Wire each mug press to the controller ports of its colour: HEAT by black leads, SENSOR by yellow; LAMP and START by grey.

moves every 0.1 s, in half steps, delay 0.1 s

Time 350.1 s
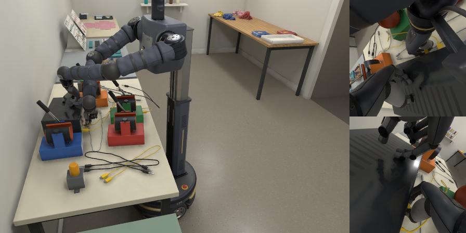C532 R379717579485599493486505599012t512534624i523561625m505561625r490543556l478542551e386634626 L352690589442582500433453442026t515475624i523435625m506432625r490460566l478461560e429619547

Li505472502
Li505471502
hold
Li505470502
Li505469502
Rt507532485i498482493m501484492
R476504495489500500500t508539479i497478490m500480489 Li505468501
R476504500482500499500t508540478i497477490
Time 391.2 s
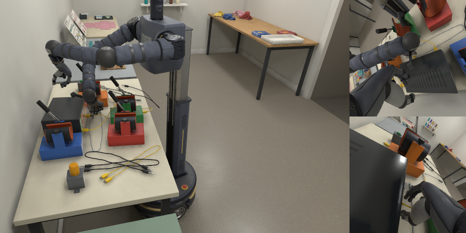C532 R381718607490599501510501599029t515525624i523569625m506569625r490540564l479540558e376636650 L348654580443582500433453442028t515475624i524431626m506432625r490460566l478461560e429600538

Rl500500501 L505500496500502500500
L519498483500508500500
L537496464498516501500
L560494441497528503500
L579494422497536503500
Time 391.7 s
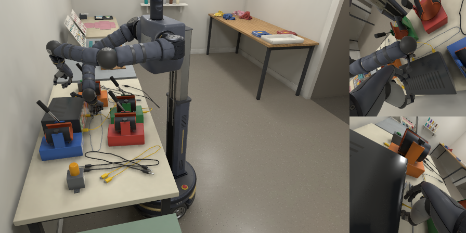C532 R381718608490599500510501599029t515525624i523569625m506569625r490540566l478539559e376636650 L354653575442582504429452449028t515475624i524431626m506432625r490460566l478461560e434600528

L589492413497540503500
L593492412497544503500
L592492415499544503500
R500496500 L592492415498544501500
R498478501497500499500e488478503 L591492413497544503500
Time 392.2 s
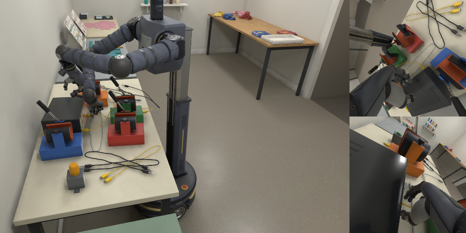C532 R381718607490599501510500599029t515525624i523569625m506569625r490540566l478539559e376636650 L375651555443579522418448477028t515475624i524431626m506432625r490460566l478461560e451600509

R496452500495500498500e475456509 L591492413497544503500
R491422500491500495500e464434518 L591492413499544503500
R489400500488500492500e462422527 L589492413499542503500
R482388499487500490500e465414535 L589492413500542504500
R478384499487500490500e470410537 L589492413500544504500
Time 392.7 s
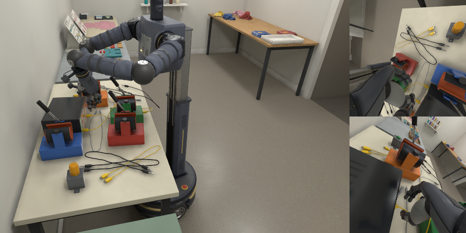C532 R380702607493600494510507599029t515525624i523569625m506569625r490540566l478539559e369623654 L400649533453578542417445511028t515475624i524431626m506432625r490460566l478461560e476599494

R472382497487500490500e477416538 L589492413501544502500
R470384496487500490500e484410533 L587492414501544502500
R465386495487500490500e489414535 L585492415502542504500
R463388496487500490500e495430535 L586492417500542504500
R465394495488500492500e500430530 L583492420502542504500
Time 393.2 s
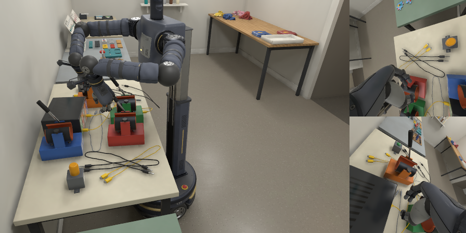C532 R372671606501598481511518598029t515525624i523569625m506569625r490540566l478539559e363599664 L424647510471576559431441541028t515475624i524431626m506432625r490460566l478461560e500597489

R468404496489500494500e503434527 L576492428502538504500
R475428498491500495500e503458518 L558496447501528502500
R483452496494500496500e503472507 L537496464501520502500
R490478498e503480501 L516500482500510500500
hold
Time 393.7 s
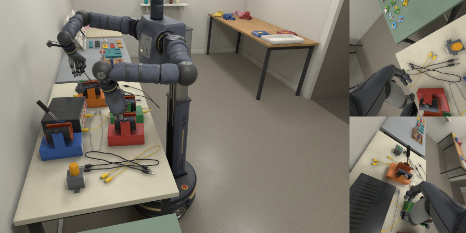C532 R366648604507596472512527596029t515525624i523569625m506569625r490540566l478539559e364585670 L443645493487574566448438559028t515475624i524431626m506432625r490460566l478461560e515596490

hold
hold
R501500502 L501498502
hold
R499500503
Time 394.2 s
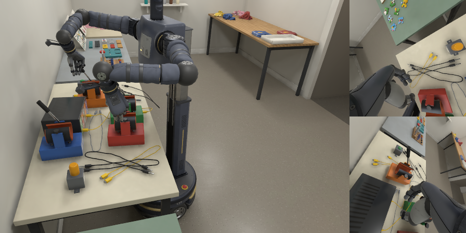C532 R365647604507596472512527595029t515525624i523569625m506569625r490540566l478539559e364584670 L443645493488574566448438560028t515475624i524431626m506432625r490460566l478461560e516596490

hold
hold
hold
R500500500 L502498499 B498500503
B491500512
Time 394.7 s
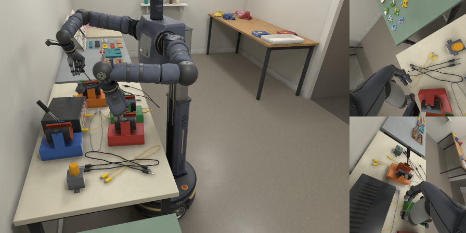C532 R365647604507596472512527596029t515525624i523569625m506569625r490540566l478539559e364584670 L443645493488574566448439559028t515475624i524431626m506432625r490460566l478461560e516596490

L503498501 B482500526
R506496499 L508498503 B472499541
R511494500 B463498554
L513498501 B456497563
B452497569
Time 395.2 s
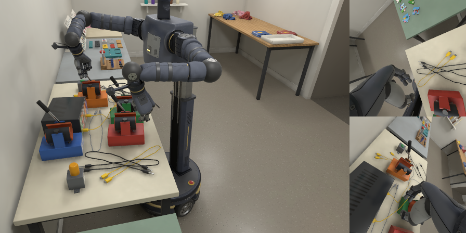C532 R380648595511596473499527596029t515525624i523569625m506569625r490540566l478539559e370584661 L474645495479574564440439552028t515475624i524431626m506432625r490460566l478461560e541596500

B450497572
R499500503 B449496573
L497498503 B449496572
B452497567
B458498558
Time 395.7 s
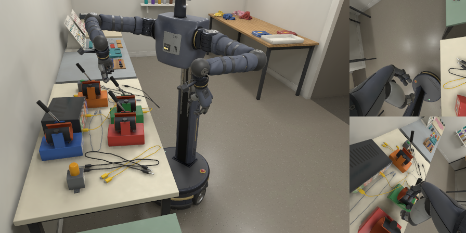C532 R416647583518596477473527592029t515525624i523569625m506569625r490540566l478539559e387584644 L533645513462574556429438534028t515475624i524431626m506432625r490460566l478461560e595596536

B465498550
R491504500 B472499540
L491502495 B482499526
L492502497 B492499512
R494502496 L491502495 B498499511
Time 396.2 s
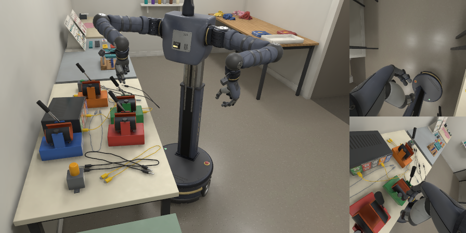C532 R436647583520596480459527587029t515525624i523569625m506569625r490540566l478539559e400584637 L562645530454574549425438523028t515475624i524431626m506432625r490460566l478461560e624596566

B500499524
L501500497 B501499543
R506498499 B501499556
B500499558
B499499549
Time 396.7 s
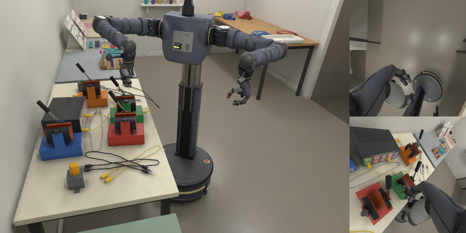C532 R448647570523596483448527581029t515525624i523569625m506569625r490540566l478539559e404584623 L580645535449574543422439512028t515475624i524431626m506432625r490460566l478461560e635596577

B500499532
B501499511
R490502502 L488498498 B508499495
B518499483
L496502495 B530499476
